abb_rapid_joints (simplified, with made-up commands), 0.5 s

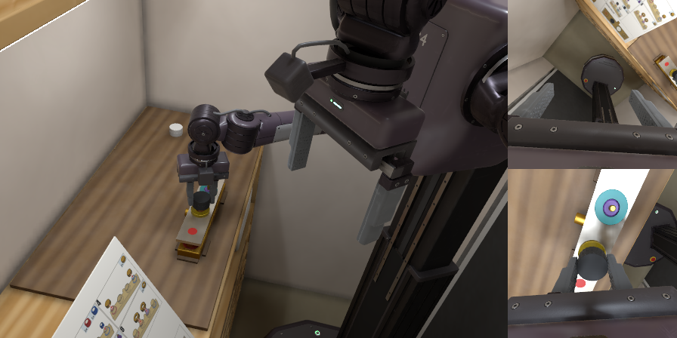R joints -15 6 -8 112 28 -98 74, 368 -229 119, 0 0 -100, -100 6 0, 40. L joints 166 47 -132 126 -83 48 164, 354 230 532, 0 0 -100, 19 -98 0, 110. Torso joints 936. Base. Camera 564 512 809, -31 -73 -61, -94 31 11
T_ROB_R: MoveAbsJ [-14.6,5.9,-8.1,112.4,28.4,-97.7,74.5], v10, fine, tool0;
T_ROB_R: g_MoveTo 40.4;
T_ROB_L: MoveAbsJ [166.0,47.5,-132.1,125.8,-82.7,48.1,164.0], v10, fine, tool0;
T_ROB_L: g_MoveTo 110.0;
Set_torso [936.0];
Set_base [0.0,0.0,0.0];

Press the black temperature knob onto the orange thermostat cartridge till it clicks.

T_ROB_R: MoveAbsJ [-14.7,5.6,-7.9,111.9,28.4,-97.0,74.2], v10, fine, tool0;
T_ROB_R: g_MoveTo 29.2;
